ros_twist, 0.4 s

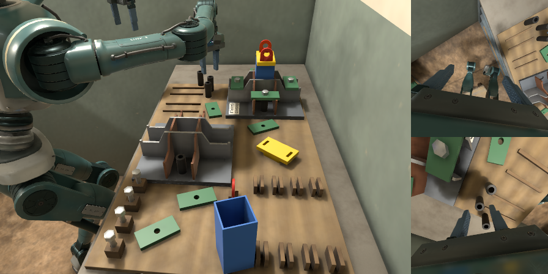R 580 -143 105, 0 -1 -100, -99 16 0, 44. L 404 102 266, 0 0 -100, 0 -100 0, 110. Base. Camera -110 -890 549, 52 61 -60, 73 -68 -5

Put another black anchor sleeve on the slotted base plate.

right_twist: {linear: {x: 0.000, y: 0.000, z: -0.015}, angular: {x: 0.00, y: 0.00, z: 0.00}}
right_gripper: {position: 0.044}
left_twist: {linear: {x: 0.000, y: 0.000, z: 0.000}, angular: {x: 0.00, y: 0.00, z: 0.00}}
left_gripper: {position: 0.110}
cmd_vel: {linear: {x: 0.000, y: 0.000}, angular: {z: 0.000}}
